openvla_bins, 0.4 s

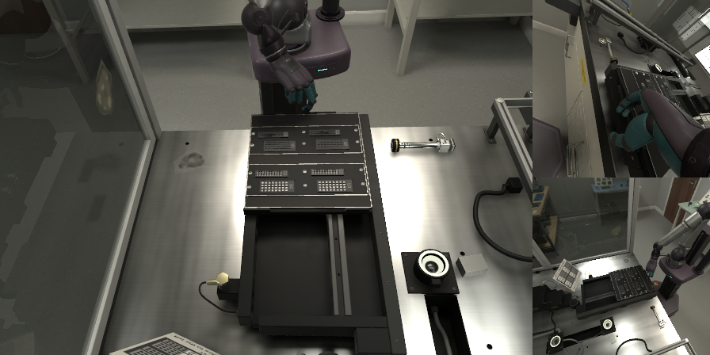R 85 -200 1147, 6 63 78, 74 49 -46, 39, tips 15 20 125, 23 75 126, 6 73 125, -10 40 66, -22 39 59. Base. Camera 1706, -6 -63 -78

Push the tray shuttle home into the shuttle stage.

126 168 95 128 128 128 107 128 128 128 128 128 128 128 129 128 128 128 128 128 128 128 128 128 128
